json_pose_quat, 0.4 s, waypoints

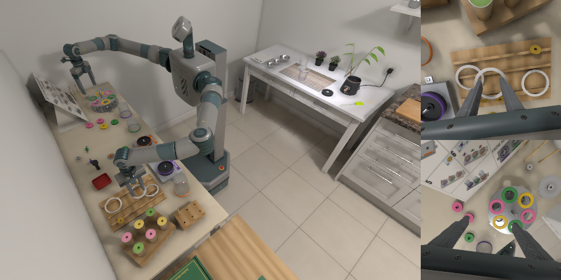R 582 -456 208, 0 0 -100, -78 -62 0, 108. L 677 380 66, 1 0 -100, 100 -1 1, 43. Base. Camera 763 1060 1048, -44 -53 -72, -77 63 0
{"right": {"position": [0.582, -0.456, 0.208], "rotation": [0.000, -0.900, 0.436, 0.000], "gripper": 0.108}, "left": {"position": [0.677, 0.380, 0.066], "rotation": [0.001, 0.709, 0.705, 0.003], "gripper": 0.043}, "base": [0.000, 0.000, 0.000]}

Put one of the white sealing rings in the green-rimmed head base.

{"left": {"position": [0.574, 0.283, 0.093], "rotation": [0.001, 0.709, 0.705, 0.000], "gripper": 0.045}}
